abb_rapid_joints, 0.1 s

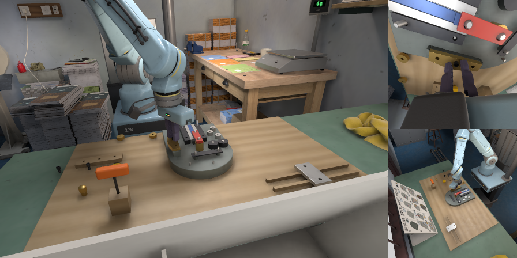R joints 22 37 47 118 -53 50 -83, 489 95 76, 0 0 -100, 87 49 0, 15. Torso joints 506. Camera 1021 46 349, -88 19 -44, 23 97 -4
MoveAbsJ [21.9,36.9,46.5,117.6,-53.0,49.8,-82.6], vmax, fine, tool0;
g_MoveTo 14.7;
Set_torso [506.1];

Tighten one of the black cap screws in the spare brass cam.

MoveAbsJ [25.3,39.3,51.2,117.1,-57.5,52.5,-106.6], vmax, fine, tool0;
